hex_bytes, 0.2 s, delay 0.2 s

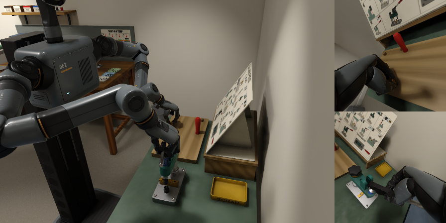R -31 489 622, -16 98 14, 99 16 -3, 8, tips 17 33 124, 24 58 125, 6 57 124, -14 43 57. L -3 680 1109, 0 100 -1, -93 0 -37, 8, tips 16 -33 123, 24 -56 125, 6 -59 124, -14 -43 56. Base. Camera 742, -2 48 87, 100 4 0

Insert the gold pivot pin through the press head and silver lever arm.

810840814800800800FFF800800800800800800800800800800800800800800800800800800FFF800800800800800800800800800800800800800800800
